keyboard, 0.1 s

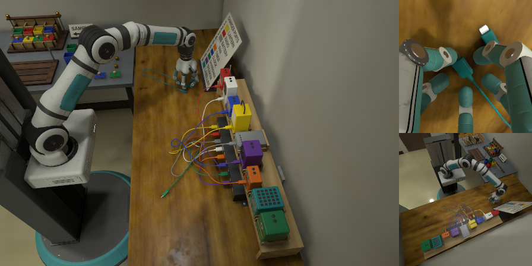R -56 885 1032, -1 100 -2, -85 0 53, 41, tips 0 -29 146, 27 -9 147, 16 23 147, -17 23 147, -27 -9 147. Base. Camera 906, 1 78 63, 100 -1 0

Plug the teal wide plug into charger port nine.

> r3
